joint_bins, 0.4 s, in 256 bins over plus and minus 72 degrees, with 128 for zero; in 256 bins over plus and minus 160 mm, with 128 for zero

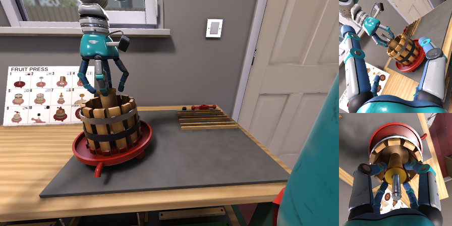R joints 99 52 -94 90 106 -76 -6, 509 -199 215, 0 1 -100, 51 86 1, 55, tips 0 -34 123, 34 0 123, 0 35 123, -35 0 123. L joints 39 38 -42 103 -68 35 -152, 457 12 216, 13 -98 -13, -99 -12 -8, 120, tips 0 67 123, 93 0 112, 0 -66 123, -93 0 112. Torso joints 430. Base. Head -46 24. Camera 141 -66 297, 63 -66 -41, -72 -70 0

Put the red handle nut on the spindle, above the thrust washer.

134 130 133 126 133 119 126 113 128 128 128 128 128 128 128 128 128 128 128 128 128 128 128 128 128 128 128 242 128 128 128 128 128 128 128 128 128 128 128 128 128 128 128 128 128 128
